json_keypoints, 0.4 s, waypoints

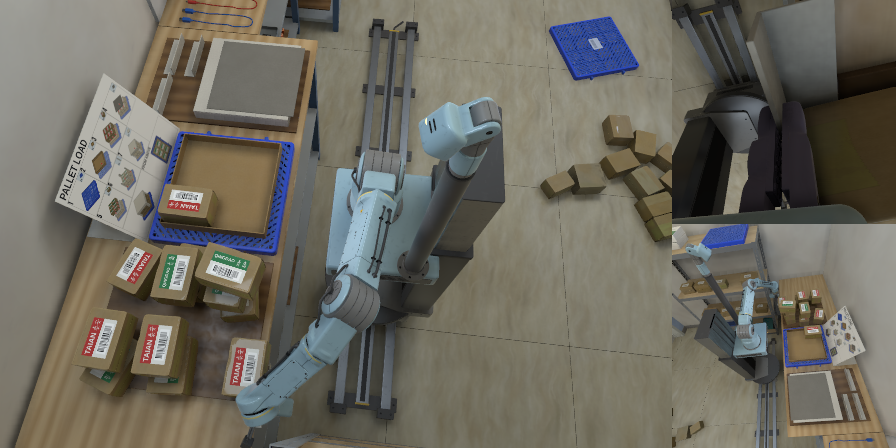R 306 588 48, 7 -1 -100, 100 0 7, 2. Base. Camera 118 622 1391, 4 -39 -92, -99 -10 0
{"arm": {"points": [297.5, 589.8, 167.3, 295.5, 588.4, 46.8, 317.2, 588.5, 48.4]}, "base": [0.0, 0.0, 0.000]}

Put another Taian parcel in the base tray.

{"arm": {"points": [294.5, 590.8, 178.5, 296.4, 588.5, 58.1, 316.3, 588.6, 60.1]}, "base": [0.0, 0.1, 0.000]}
